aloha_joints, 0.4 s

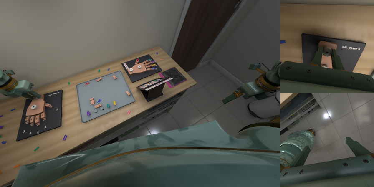R joints -46 56 57 123 115 -123 46, 236 -523 132, 0 0 -100, 0 -100 0, 110. L joints 66 54 -62 48 104 -95 -156, 520 554 48, 0 1 -100, 8 -100 -1, 26. Torso joints 330. Base. Camera 133 -14 549, 48 -10 -87, -21 -98 0
[1.152, 0.945, -1.084, 0.836, 1.813, -1.658, -2.725, 0.23, -0.811, 0.972, 0.989, 2.155, 2.008, -2.143, 0.806, 1.00, 0.330, 0.000, 0.000, 0.000]

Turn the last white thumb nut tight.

[1.157, 0.937, -1.087, 0.821, 1.812, -1.659, -2.565, 0.37, -0.811, 0.973, 0.988, 2.155, 2.008, -2.143, 0.807, 1.00, 0.330, 0.000, 0.000, 0.000]
